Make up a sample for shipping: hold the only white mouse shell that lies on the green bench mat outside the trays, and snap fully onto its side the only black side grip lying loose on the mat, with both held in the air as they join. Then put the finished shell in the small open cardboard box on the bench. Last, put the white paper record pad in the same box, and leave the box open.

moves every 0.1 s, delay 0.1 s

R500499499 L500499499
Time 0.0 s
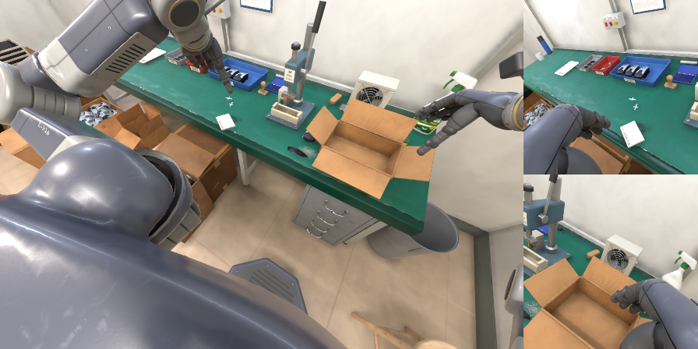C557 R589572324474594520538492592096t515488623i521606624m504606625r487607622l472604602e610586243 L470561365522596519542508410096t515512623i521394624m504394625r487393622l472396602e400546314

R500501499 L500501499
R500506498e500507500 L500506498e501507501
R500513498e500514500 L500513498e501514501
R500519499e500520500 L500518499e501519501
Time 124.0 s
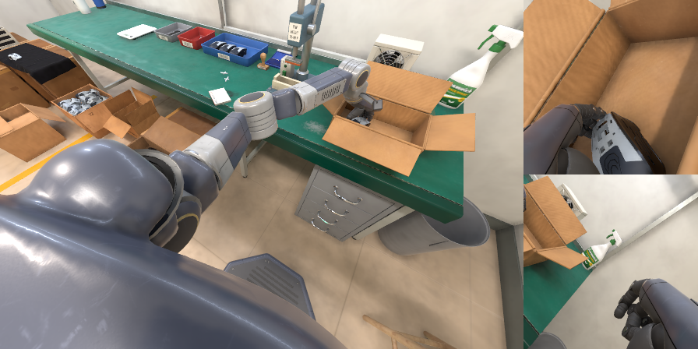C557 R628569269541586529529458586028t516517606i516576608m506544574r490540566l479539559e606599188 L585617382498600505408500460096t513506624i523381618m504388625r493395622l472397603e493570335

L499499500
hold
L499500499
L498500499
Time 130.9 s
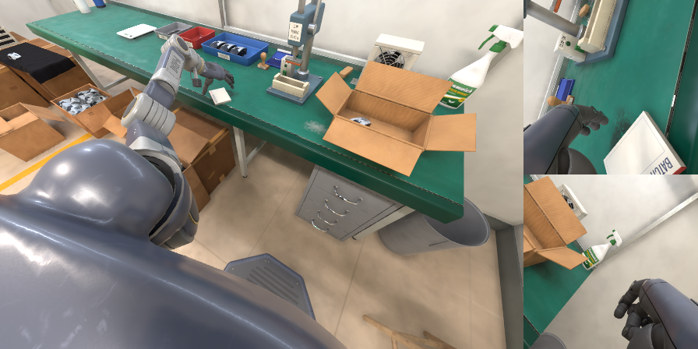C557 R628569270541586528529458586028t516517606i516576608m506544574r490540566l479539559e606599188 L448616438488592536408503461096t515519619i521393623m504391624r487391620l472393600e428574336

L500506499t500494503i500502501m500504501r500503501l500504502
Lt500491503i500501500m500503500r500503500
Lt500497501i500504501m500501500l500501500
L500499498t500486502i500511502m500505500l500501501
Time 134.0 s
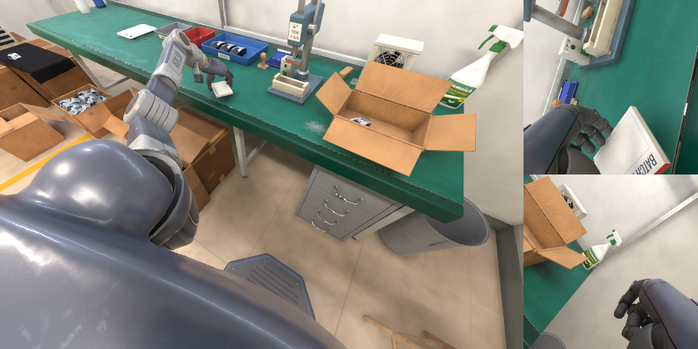C557 R628569270541586528529458586028t516517606i516576608m506544574r490540566l479539559e606599188 L450610439488592536408503461069t515495625i521409625m504413625r488417621l473415609e429571337

L508492495500503499500t500485499i499510500
L519485490500507498500
L532477484501510497500
L543472479501511496500e495500499
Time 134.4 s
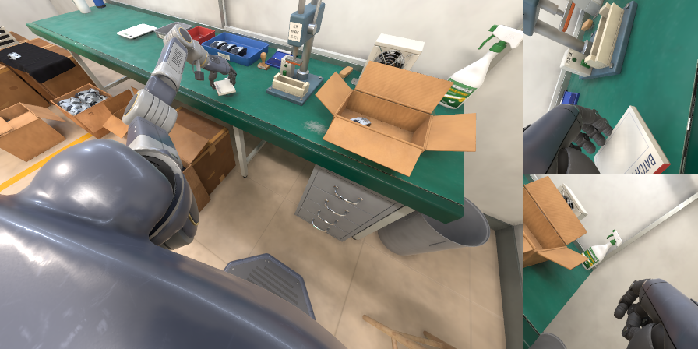C557 R628569270541586528529458586028t516517606i516576608m506544574r490540566l479539559e606599188 L459605435494592538405506470069t515495624i521409625m504413625r488417621l473415609e428572336

L550471476500511496500e497498498
L552472475501511497500e501498501
L552474474501510497500e505500503
L552476474500508497500e508499504
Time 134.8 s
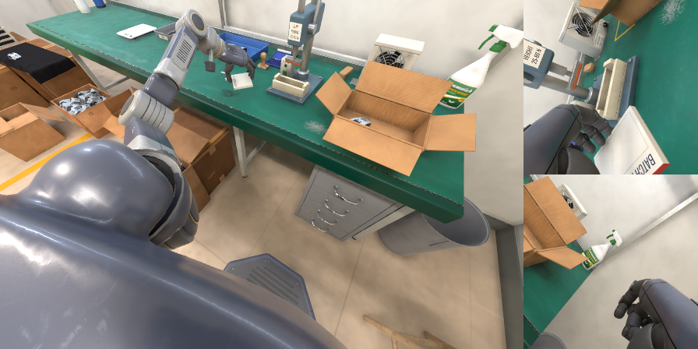C557 R628569270541586528529458586028t516517606i516576608m506544574r490540566l479539559e606598188 L481592425504592539402511485069t515495624i521409625m504413625r488417621l473415609e427571336

L553477474500507497500e510497505
L554478473501507497500e512496506
L554480473501506498500e514496506
L554481473501505498500e517495507
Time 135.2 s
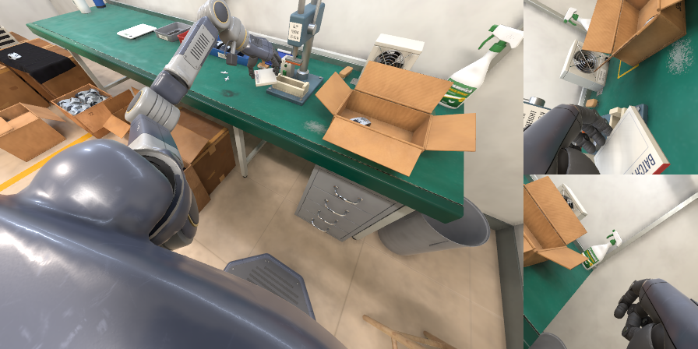C557 R628569270541586528529458586028t516517606i516576608m506544574r490540566l479539559e606599188 L505583413511591539401514496069t515495624i521409625m504413625r488417621l473415609e432570339

L554483473501505498500e520494508
L554484472501505498500e522492508
L554485472500504498500e526492508
L555485472500503499500e528489507
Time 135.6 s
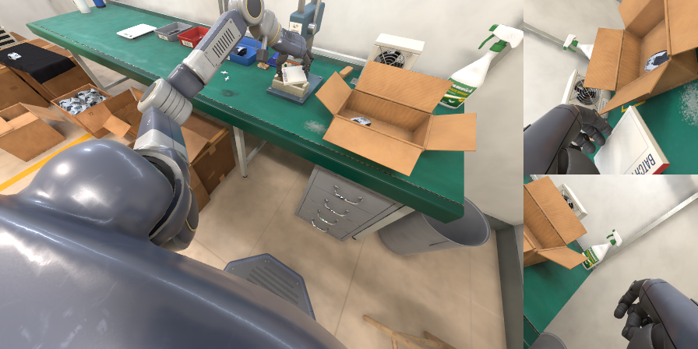C557 R628569270541586528529458586028t516517606i516576608m506544574r490540566l479539559e606599188 L529577401516591539401517502069t515495624i521409625m504413625r488417621l473415609e441567342

L555488471501503499500e531489507
L555488471501503499500e533489505
L555490471501502499500e537488504
L556492472501502499500e540488502
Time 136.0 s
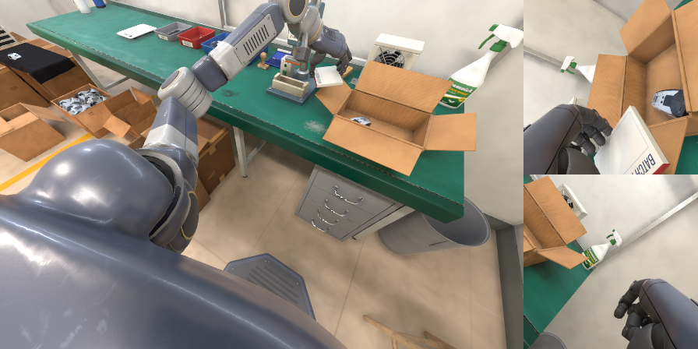C557 R628569270541586528529458586028t516517606i516576608m506544574r490540566l479539559e606599188 L554572389518590539402517506069t515495624i521409625m504413625r488417621l473415609e455561344

L555495471500503500500t500486500i500511501m501504500e544489499
L555495471501502501500e547488496
L556499471501502501500e549488492
L556502471501502501500
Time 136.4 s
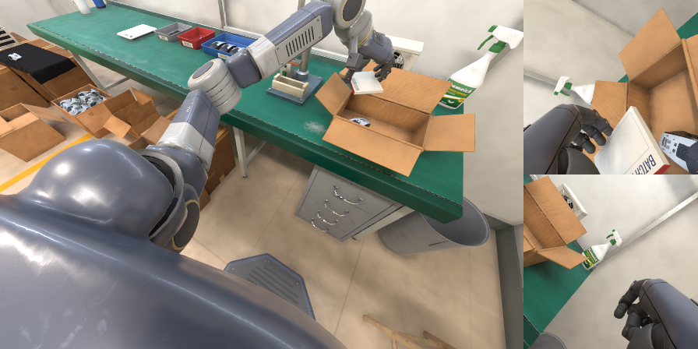C557 R628570270541586528529458586028t516517606i516576608m506544574r490540566l479539559e606599188 L579571376518590539402516510069t514495624i522409626m505413625r488417621l473415609e475556342

L554508472501502502500
L553513473501503503500
L549522475501503505500
L543527478502503506500
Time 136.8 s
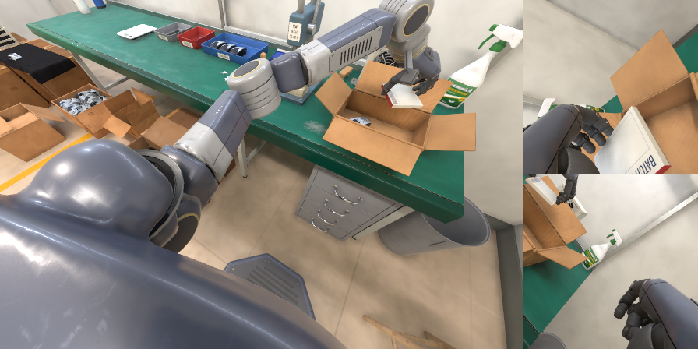C557 R628569269541587528530458586028t516517606i516576608m506544574r490540566l479539559e606598188 L603577365514591539401510514069t514495624i522409626m505413625r488417621l473415609e498554332

L529527485502503505500
L514524493501503504500
L504514499
hold
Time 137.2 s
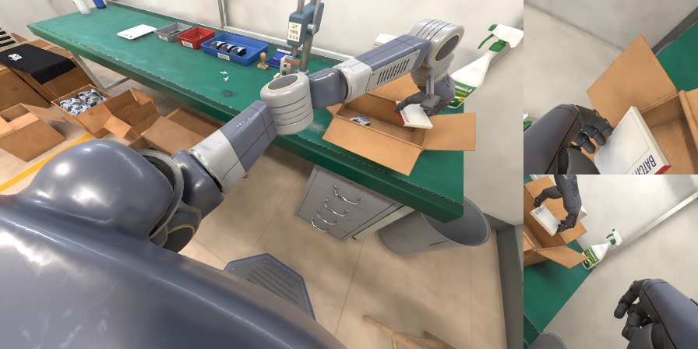C557 R627569270541587528530458586028t516517606i516576608m506544574r490540566l479539559e606598188 L612587361510591540402503518069t514495624i522409626m505413625r488417621l473415609e509556324

L498499499500500500500
hold
Lt502486500i498511500
hold
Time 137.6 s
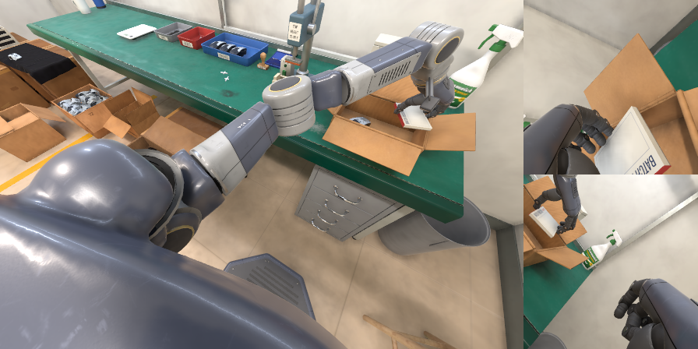C557 R627569270541586529529458586028t516517606i516576608m506544574r490540566l479539559e606598188 L612587361510591540402503518069t514495624i522409626m505413625r488417621l473415609e509556324

hold
L497499500
L497499501
L497499500
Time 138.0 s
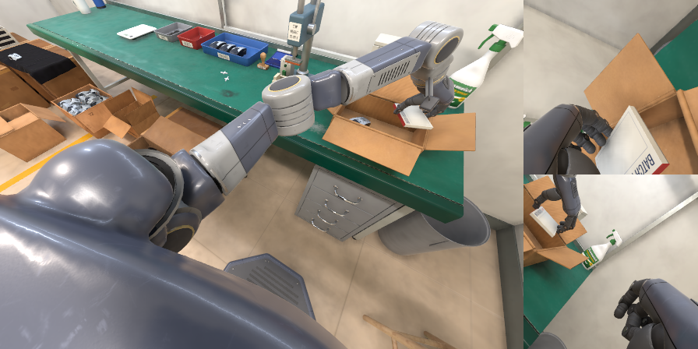C557 R627569270541587529529458586028t516517606i516576608m506544574r490540566l479539559e606598188 L611587361510591540402503518069t515495624i521409625m505414625r488417621l473415609e509556324

hold
hold
L498499500
L498500500501502500500
L498501500501505499500
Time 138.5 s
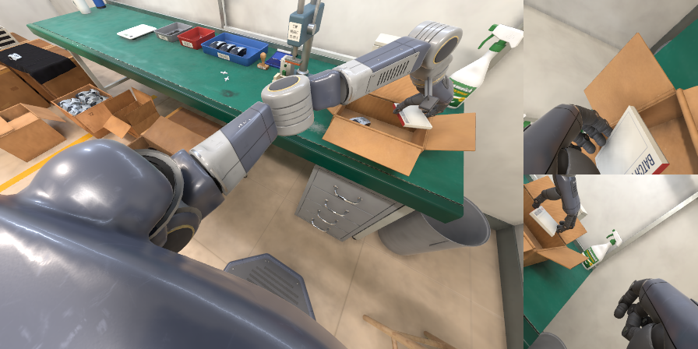C557 R627569270541587529529458586028t516517606i516576608m506544574r490540566l479539559e606598188 L611587361510591540402503518069t515495624i521409625m505414625r488417621l473415609e509556324

L497503500501509498500e495502505
L496506501502514498500
L495509502502516498500
L495513502502515498500
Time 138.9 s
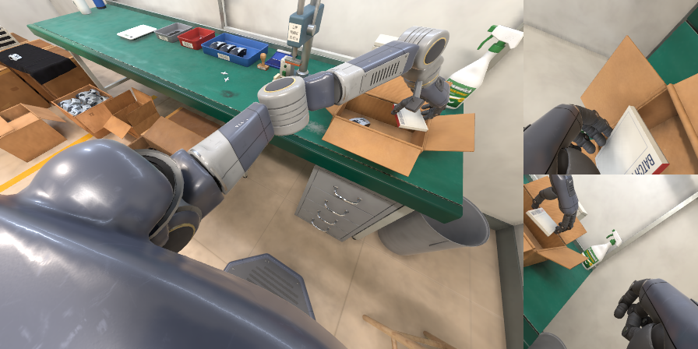C557 R627570270541586529529458586028t516517606i516576608m506544574r490540566l479539559e605599188 L611590361519590540406504534069t515495624i521409625m505414625r488417621l473415609e507559327

L496519501502511499500
L498527500501506500500
L498533499500503500500
L498535499t500485500i500510500m500503500
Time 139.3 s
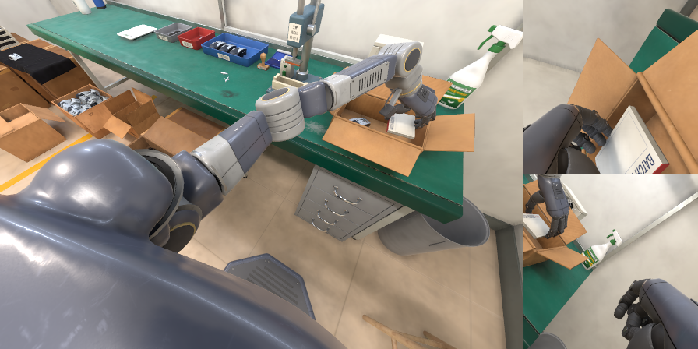C557 R627570270541587529529458586028t516517606i516576608m506544574r490540566l479539559e605599188 L610600362525589539412504547069t515495624i521409625m505414625r488417621l473415609e506566327

L498532500
L498526500
L499518499
L499511499
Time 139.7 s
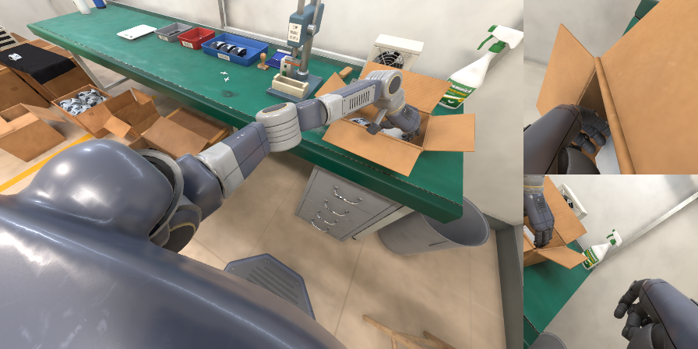C557 R627570270541587529529458586028t516517606i516576608m506544574r490540566l479539559e605599188 L610613362525589538412505547069t514495624i521409625m505413626r488417621l473415609e506572326

L499505499
L498501499
hold
hold
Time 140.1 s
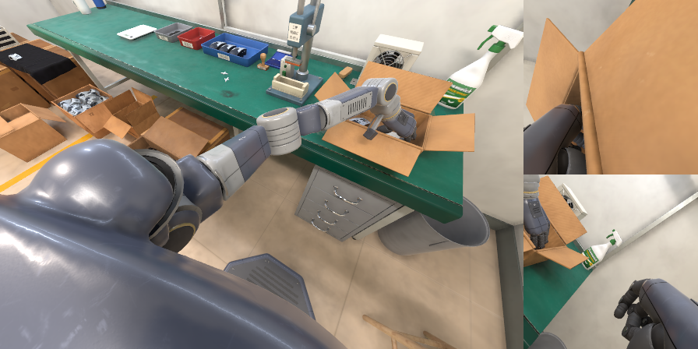C557 R627570270541587529529458586028t516517606i516576608m506544574r490540566l479539559e605599188 L611615362526589538412505547069t514495624i521409625m505413626r488417621l473415609e506573326

hold
L498500499
L498502499
L498504500
L499504499
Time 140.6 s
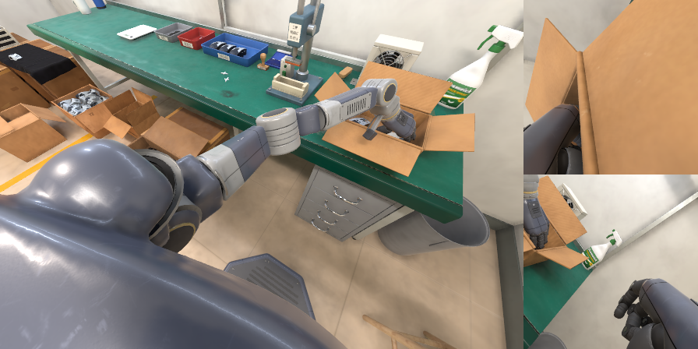C557 R627570270541587529529458586028t516517606i516576608m506544574r490540566l479539559e605599188 L610616362525589539412505547069t514495624i521409625m505413626r488417621l473415609e506574326

L499504499
L498506499
L499499500
L498499500
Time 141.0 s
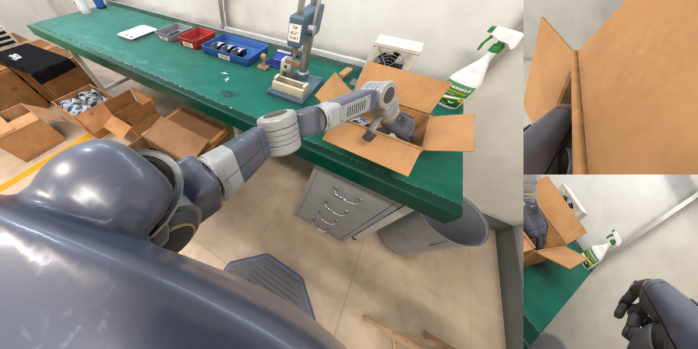C557 R628570270541586529529458586028t516517606i516576608m506544574r490540566l479539559e606599188 L611617362526588539412505547069t513495624i521409625m504414625r488417621l473415609e507574325

hold
hold
Lt503485500m499504499
hold
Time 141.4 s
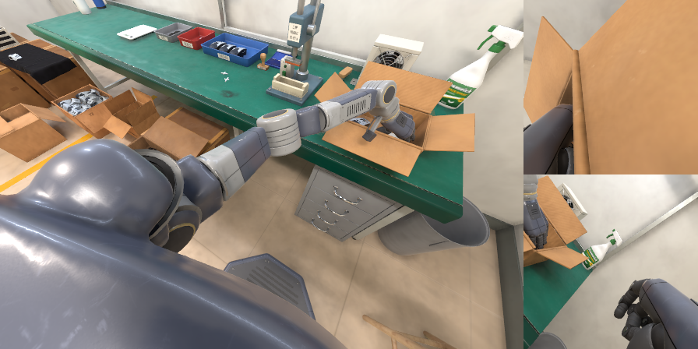C557 R628570270541587529529458586028t516517606i516576608m506544574r490540566l479539559e605599188 L611617362525589539412505547069t513495624i521409625m504414626r488417621l473415609e506574325

Lt503488500i500508500m500503499
Lt501496500i500503500m500501500
Lt500501500i500499500m501499500r500499500l500499500
Lt500502500i500498500m500498500r500498500
Lt500503500i500497500m500496500r500496500l500497500
Lt500504500i500496500m500495500r500495500l501499500
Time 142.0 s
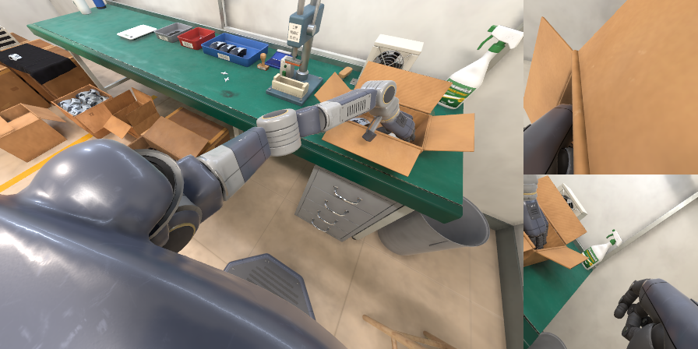C557 R627570270541587529529458586028t516517606i516576608m506544574r490540566l479539559e605599188 L610617362525589538412505547072t513497624i521407625m504412625r487416621l472414609e506574325

Lt501510500i500492500m500489500r500486500l500491497
Lt502511499i500495500l500489496
Lt503509499r500490500
Lt502502500l500495498
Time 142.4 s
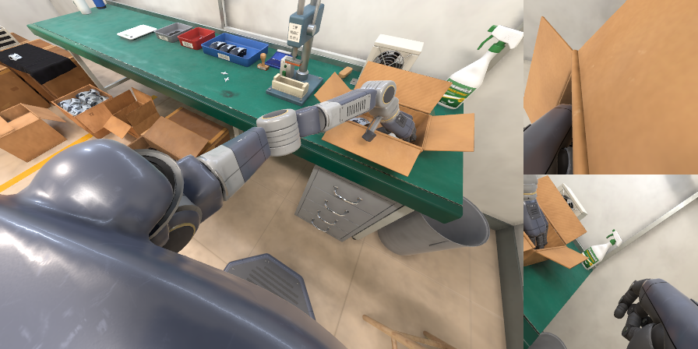C557 R627570270541587529529458586028t516517606i516576608m506544574r490540566l479539559e605599188 L610617362525589538412505547091t514507624i521400625m504402625r487403622l472404606e506574325

Lt501498500l500498499
Lt500497501
hold
Lt500498501
hold
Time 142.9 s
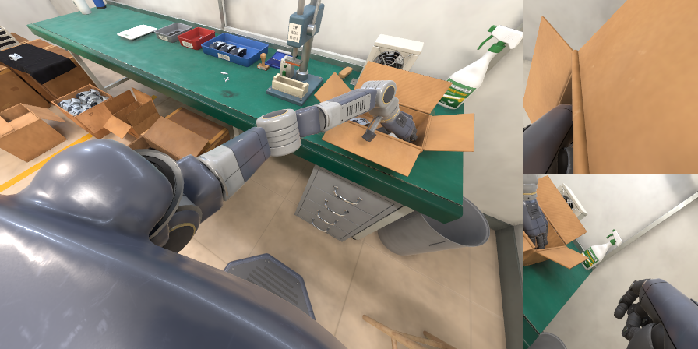C557 R627570270541586529529458586028t516517606i516576608m506544574r490540566l479539559e605599188 L610617362525589538412505547091t515507624i521401625m504401625r487400622l473401605e506574325

Lt500498500
L498494500
L498488500
L499472499
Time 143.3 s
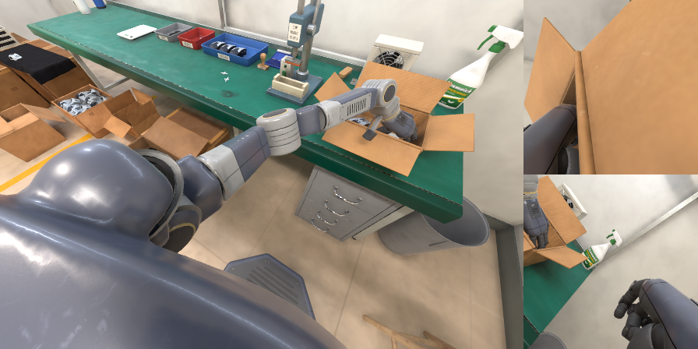C557 R627570270541587529529458586028t516517606i516576608m506544574r490540566l479539559e605599188 L610615362525589538412505547089t515505624i521401625m504401625r487400622l473402605e506573326

L499456499t500501500
L497443499499498498500
L494438500498496497500
L486437503495491495500e484476513
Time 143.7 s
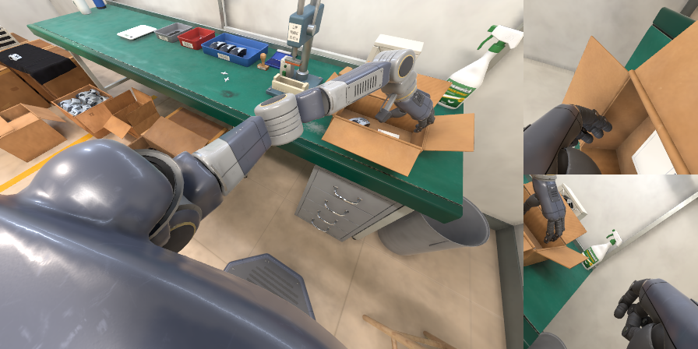C557 R627570270541586529529458586028t516517606i516576608m506544574r490540566l479539559e605599188 L610592362527589538411508545090t515506624i521401625m504401625r487400622l473402605e505564328

L476438506491485493500e474479520
L462443510487481494500e465482522
L452448513484478497500
L447451514483478501500
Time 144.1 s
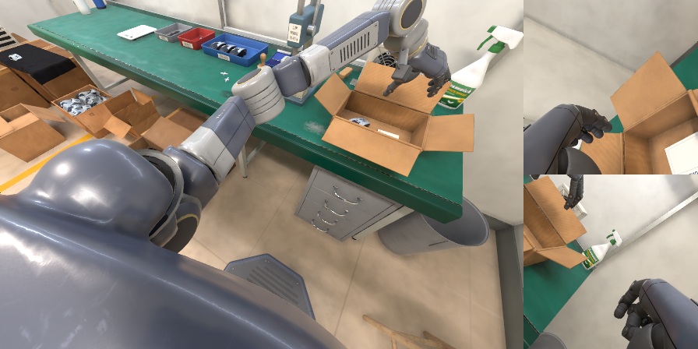C557 R627570270541586529529458586028t516517606i516576608m506544574r490540566l479539559e605599188 L595567366524593529403520516090t515506624i521400625m504401625r487400622l473402605e490555337

L448453513482479503500
L459462510485483504500
L472473507490489503500
L486486503495495502500
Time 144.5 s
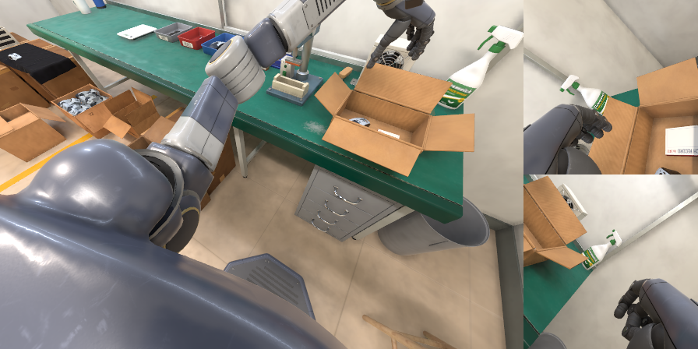C557 R628570270541586529529458586028t516517606i516576608m506544574r490540566l479539559e606599188 L577551370515598514402516488090t515506624i521400625m504401625r487400622l473402605e482545339

L495495501498498501500
hold
hold
hold
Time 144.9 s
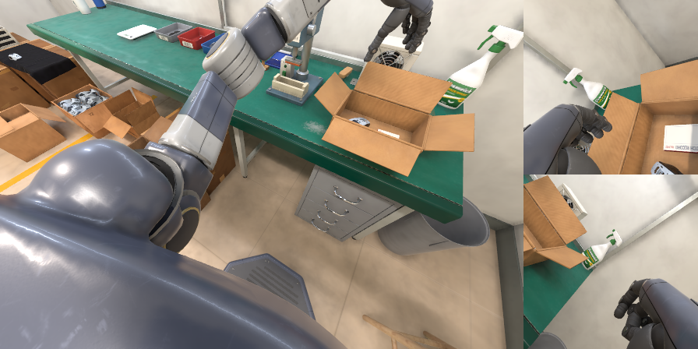C557 R628570270541587529529458586028t516517606i516576608m506544574r490540566l479539559e605599188 L576550371513598512402515486090t515506624i521400625m504401625r487400622l473402605e482544338

hold
L499500499
hold
L499500499
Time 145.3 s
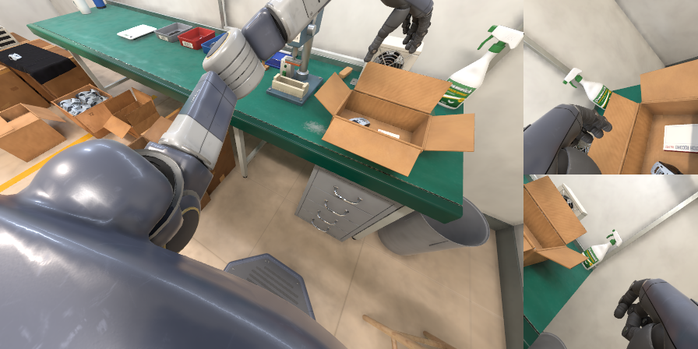C557 R628570270541587529529458586028t516517606i516576608m506544574r490540566l479539559e605599188 L576550371513598512402515486090t515506624i521400625m504401625r487400622l473402605e482544338

hold
hold
hold
hold
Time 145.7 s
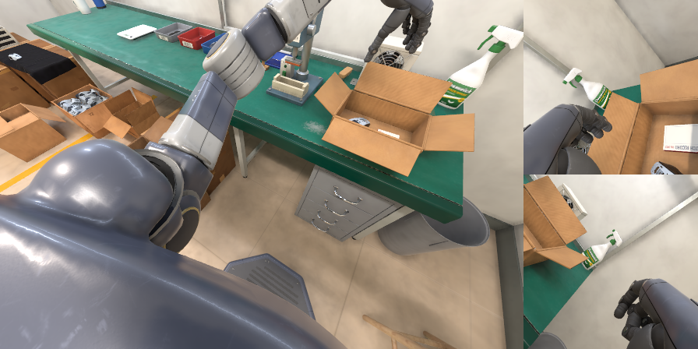C557 R628570270541586529529458586028t516517606i516576608m506544574r490540566l479539559e605599188 L576550370513598512402515486090t515506624i521400625m504401625r487400622l473402605e482544339

done
